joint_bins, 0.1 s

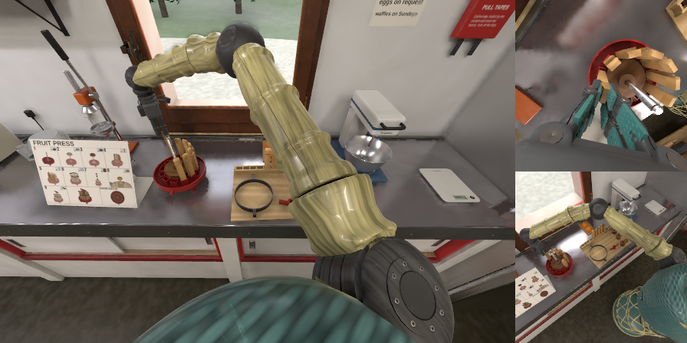R joints 113 18 41 60 132 70 -55, 974 -206 250, 0 -1 -100, -98 18 0, 11. Torso joints 771. Base. Head -40 45. Camera 113 -53 752, 54 -45 -71, -64 -77 0

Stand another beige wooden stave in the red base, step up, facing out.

127 128 128 128 128 127 128 0 128 128 128 128 128 128
